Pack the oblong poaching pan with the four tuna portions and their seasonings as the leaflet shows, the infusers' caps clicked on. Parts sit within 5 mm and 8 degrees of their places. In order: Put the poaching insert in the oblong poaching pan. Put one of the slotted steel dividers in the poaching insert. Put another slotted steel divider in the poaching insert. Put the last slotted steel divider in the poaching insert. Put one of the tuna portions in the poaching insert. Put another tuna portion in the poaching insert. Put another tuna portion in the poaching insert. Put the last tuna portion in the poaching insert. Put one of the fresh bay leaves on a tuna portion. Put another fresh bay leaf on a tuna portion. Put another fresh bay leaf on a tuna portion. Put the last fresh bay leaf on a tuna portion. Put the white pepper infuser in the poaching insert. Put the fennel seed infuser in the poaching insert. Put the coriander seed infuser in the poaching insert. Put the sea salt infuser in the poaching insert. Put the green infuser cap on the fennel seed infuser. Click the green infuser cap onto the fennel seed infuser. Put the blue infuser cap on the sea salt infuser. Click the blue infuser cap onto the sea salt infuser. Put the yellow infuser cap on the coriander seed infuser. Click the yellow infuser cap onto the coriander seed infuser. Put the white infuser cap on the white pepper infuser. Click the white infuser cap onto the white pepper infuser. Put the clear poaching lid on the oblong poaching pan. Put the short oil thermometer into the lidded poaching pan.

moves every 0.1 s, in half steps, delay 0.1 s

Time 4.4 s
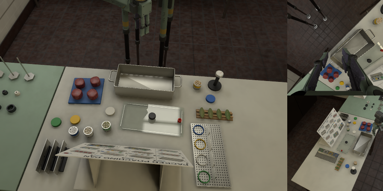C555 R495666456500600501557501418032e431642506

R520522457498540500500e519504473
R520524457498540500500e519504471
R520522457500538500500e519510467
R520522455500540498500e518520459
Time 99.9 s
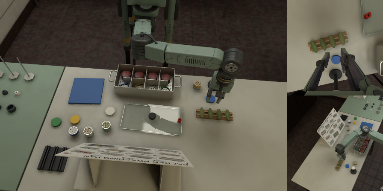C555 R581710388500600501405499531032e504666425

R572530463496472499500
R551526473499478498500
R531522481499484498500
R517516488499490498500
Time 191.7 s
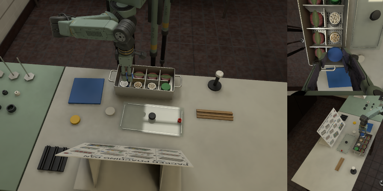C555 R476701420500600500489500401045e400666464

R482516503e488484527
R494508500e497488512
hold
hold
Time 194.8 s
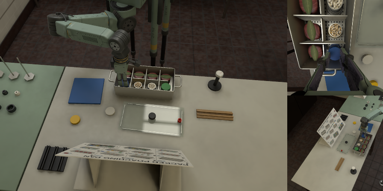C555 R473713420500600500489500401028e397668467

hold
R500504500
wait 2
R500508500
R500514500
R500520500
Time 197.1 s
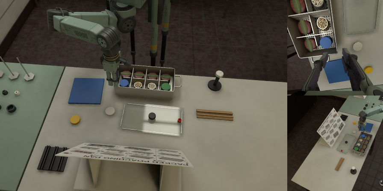C555 R460701410500600501470501405050e397663470

R413504428498532500500
R417512432498530500500
R415520430500530502500
R417526432500530502500
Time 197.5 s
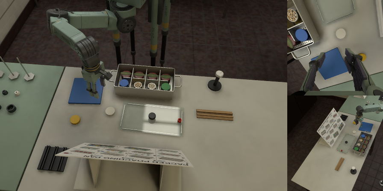C555 R442703396501600501450501413058e397665470

R417536432498532502500
R421542435498530500500
R430544441498528500500
R438544448498526502500
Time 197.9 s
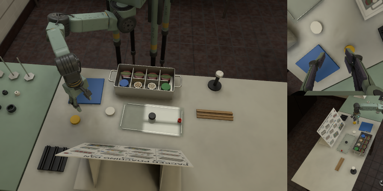C555 R426710383501600501432501426058e398669466

R453542459498522502500
R466538468498516502500
R481528481498510502500
R489522491498508500500
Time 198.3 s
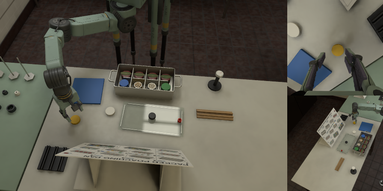C555 R418718376500600501424500435058e399673463

R498510496498504500500
hold
hold
hold
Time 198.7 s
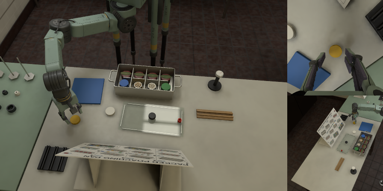C555 R417719376500600500423500437058e399673463

hold
R500518498
R498534498
R498536498
R500526498
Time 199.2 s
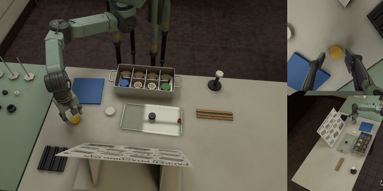C555 R417723375500600500423500437058e398676463

R500512500
R500504500
hold
R500500500500500500485
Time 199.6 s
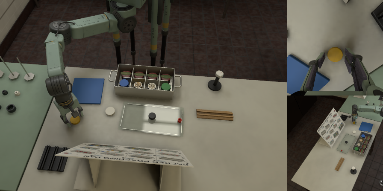C555 R417726375500600500423500437058e398677463

hold
hold
hold
hold
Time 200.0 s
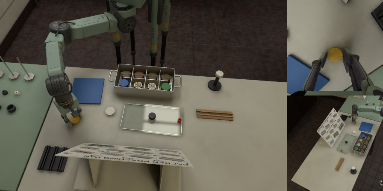C555 R417726375500600500423500437045e398677463

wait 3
R502484500
R504470502500498500500
R517456511500492500500
R534456522500484500500
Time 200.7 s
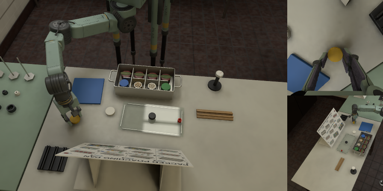C555 R418722375500600500423500436045e398674463

R555452534500478500500
R571448543500476500500
R582450548502476500500
R588454552502474500500
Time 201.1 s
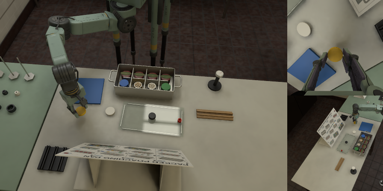C555 R430712383500600499434499425045e398668466

R586462552502474500500
R588464554500474498500
R590470554502474498500
R592474556502474500500
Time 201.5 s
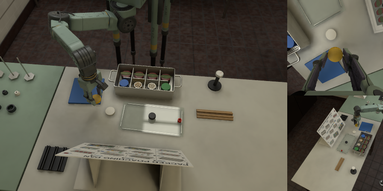C555 R447704394500600499449499414045e399664467

R594480556502474500500
R594484556502474498500
R594492556502474498500
R590496554500474498500
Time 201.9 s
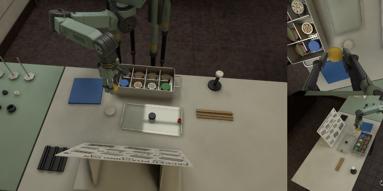C555 R466700405500600500465500406045e403661464

R588504554500474500500
R577508547502478500500
R563512538502482498500
R548514529502486498500
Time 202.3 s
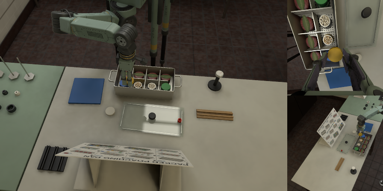C555 R483701415499600500482500402045e408659459

R529514516500490498500
R517514509500492498500
hold
R500504500
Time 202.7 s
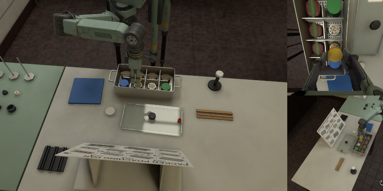C555 R489703418500600500488500401045e409660457

hold
hold
hold
R504506500
R508514499
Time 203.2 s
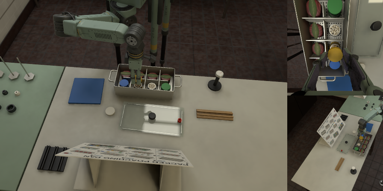C555 R489704418500600500489500401045e409660457

R506524500
R502530500
R500534500
R500534500e495522492
